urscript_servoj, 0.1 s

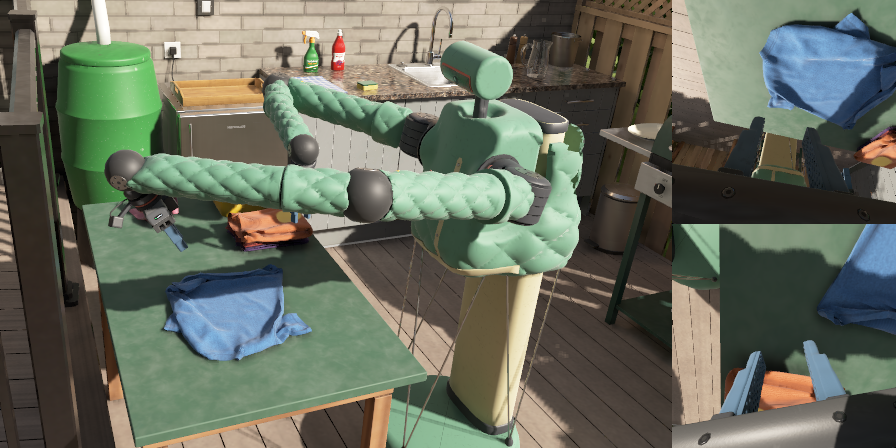R joints 100 57 -98 140 -87 86 -28, 507 -191 972, 0 0 -100, 94 35 0, 40. L joints 104 16 -105 51 -56 114 -143, 934 118 1111, -50 0 -87, 0 -100 -1, 40. Torso joints 620. Base. Camera 1232 1521 1856, -40 -81 -44, -91 41 7
servoj([1.7384, 0.9979, -1.7127, 2.4389, -1.5188, 1.5005, -0.4901]) # right
rq_move(162) # right
servoj([1.8190, 0.2855, -1.8384, 0.8899, -0.9700, 1.9981, -2.5041]) # left
rq_move(163) # left
set_torso([0.620])
set_base([0.000, 0.000, 0.0000])

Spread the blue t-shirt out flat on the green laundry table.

servoj([1.7333, 0.9882, -1.7146, 2.4285, -1.5262, 1.5046, -0.5429]) # right
servoj([1.8061, 0.2682, -1.8288, 0.9078, -0.9755, 1.9614, -2.4752]) # left
set_base([0.000, 0.000, -0.0005])
